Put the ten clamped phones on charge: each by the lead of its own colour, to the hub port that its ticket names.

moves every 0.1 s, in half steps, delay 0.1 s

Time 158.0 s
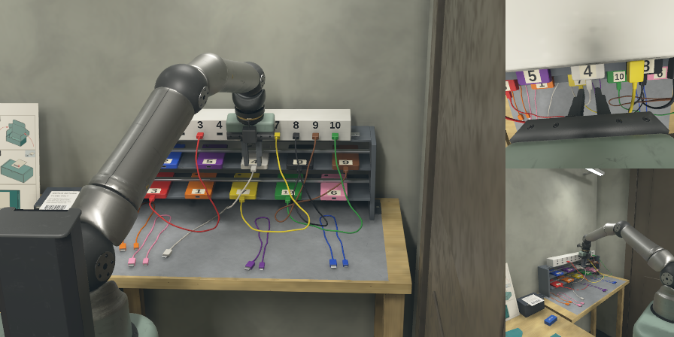C524 R499699713502598519600500491019e467622620

R490438450499492501504
R480456451499474501500
R470482457499452501500
R456508466497428500500
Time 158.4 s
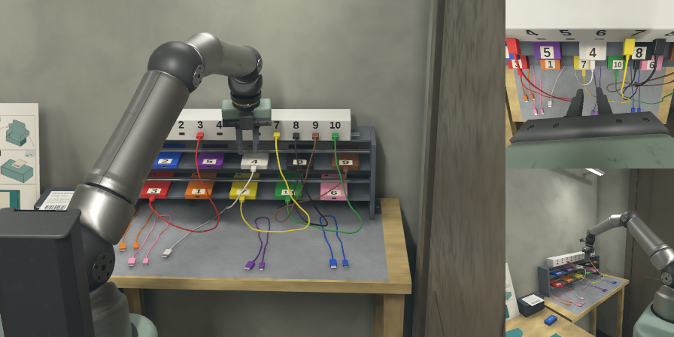C524 R495688702499598519600500505023e466608610

R448526472499412499500
R443536473500404500500
R443536473499402501500
R442536474497402500500
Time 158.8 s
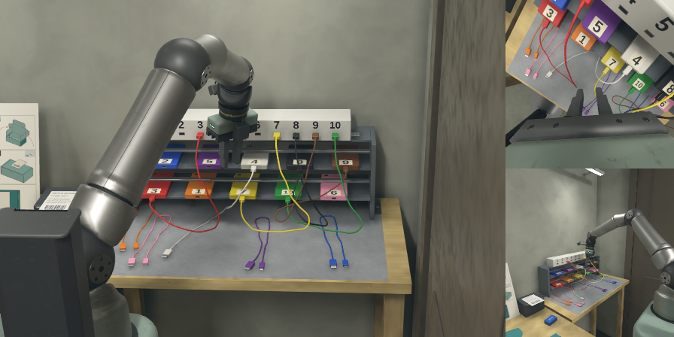C524 R484694696488598514575500567023e470605605

R442538474499402499500
R443536473500402500500
R442536471500404500500e518518505
R442536474500404500500
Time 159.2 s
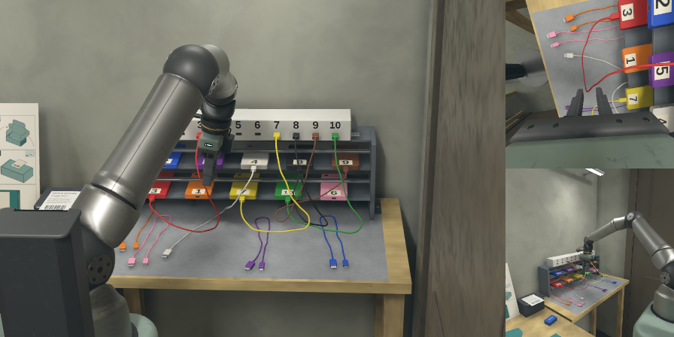C524 R471702690483599501509500600023e474609606

R443536473500402500500
R443536473500402500500
R442536474501404499500
R446540476501408499500
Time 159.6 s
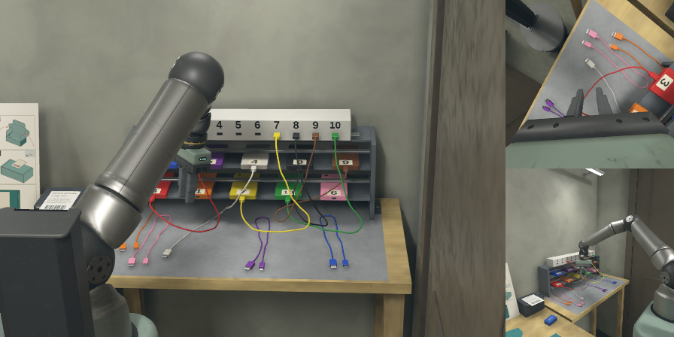C524 R458710684487599490439500579023e475613608

R450544477500414500500
R463556482500436500500
R477568489500460500500
R488570495500480500500
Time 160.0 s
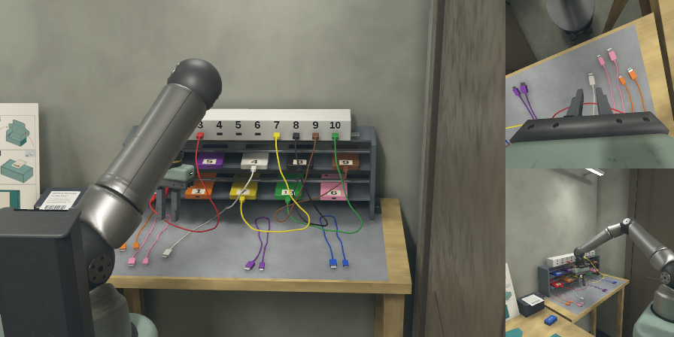C524 R449722680495599485406500534023e474617613

R496564498
R500544500
R501526501
R500512500
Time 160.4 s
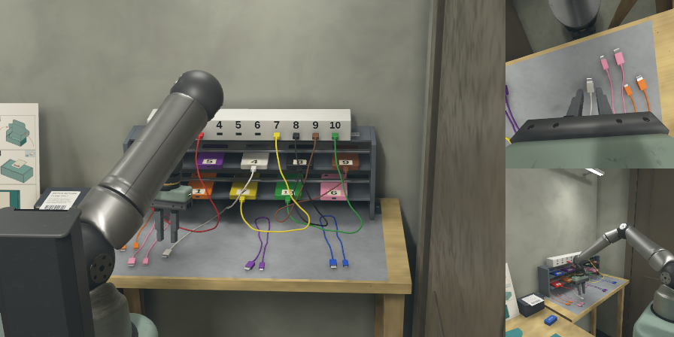C524 R448733679496599484404500528023e474624617

hold
hold
R500514500
R499530501
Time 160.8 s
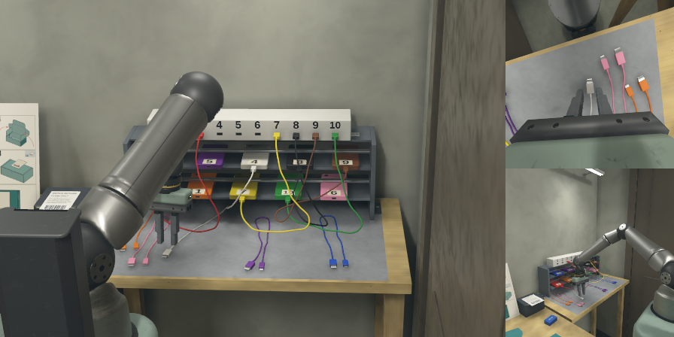C524 R448735679496599485404500528023e474625618

R499532501
R500524500
R500514500
R500506500500500500477
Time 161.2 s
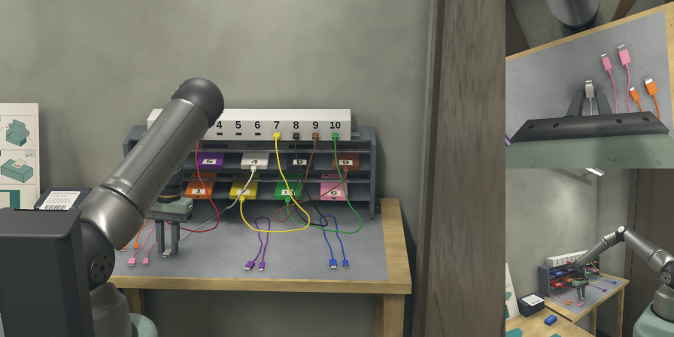C524 R447741679496599484404500529023e474628620

R500500500
hold
hold
hold
R500490500
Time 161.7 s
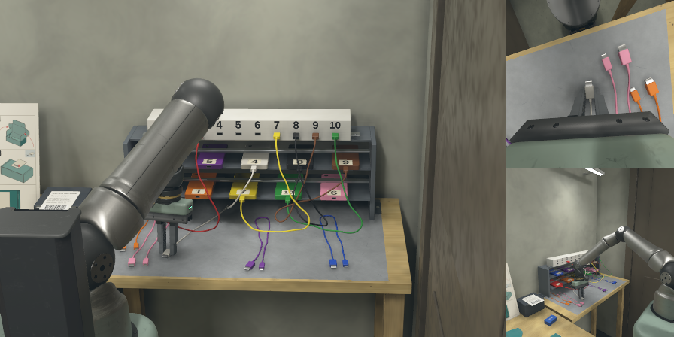C524 R447741679496599484404500529015e474629620

R500478500
R500456497
R500438494
R500422492499502501500e504458472
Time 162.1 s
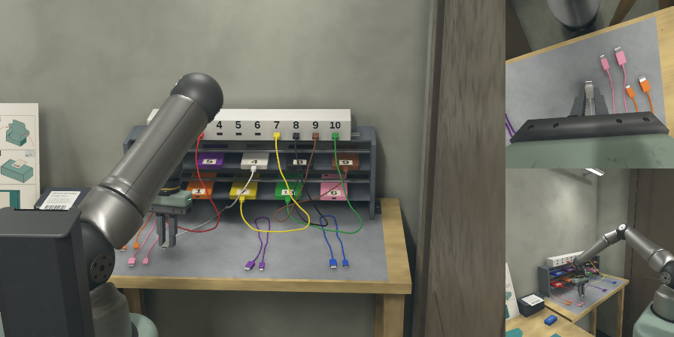C524 R447734679496599485404500529015e474625618

R500414494499506501500e503456468
R508416503500524500500e497458470
R515424514500546500500
R526432525500570500500
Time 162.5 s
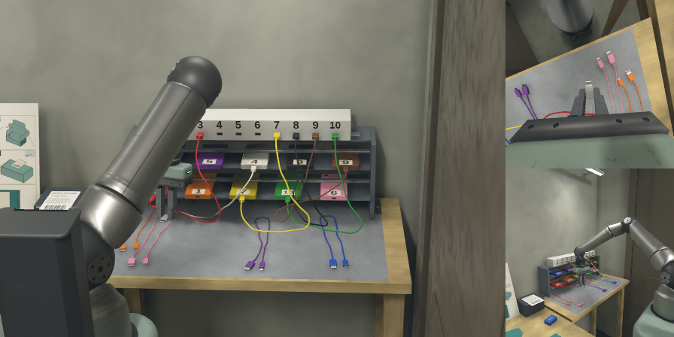C524 R449716679493599485409500541015e474616612

R532438536500586500500
R535442542500594500500
R533448543500596500500
R533454540500594500500
